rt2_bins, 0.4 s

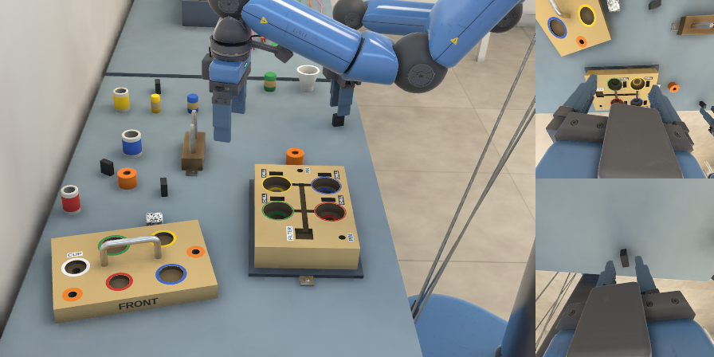R 416 -141 52, 0 0 -100, 48 -88 0, 37. L 573 283 219, 0 0 -100, 0 -100 0, 94. Base. Camera 309 1338 827, 15 -82 -56, -98 -20 4

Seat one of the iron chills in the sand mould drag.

0 129 128 116 128 128 132 155 128 128 128 128 128 128 0 128 128 128
